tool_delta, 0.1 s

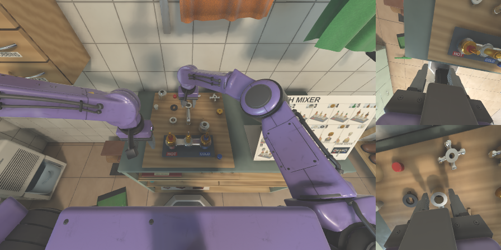R 3 584 509, 0 99 10, 100 0 -1, 50. L -157 465 215, 0 100 -1, 100 0 2, 51. Base. Head 0 57. Camera 628, 0 84 54, 100 0 0

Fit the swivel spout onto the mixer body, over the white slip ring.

R498500514500500500500 L500500500 B500500500
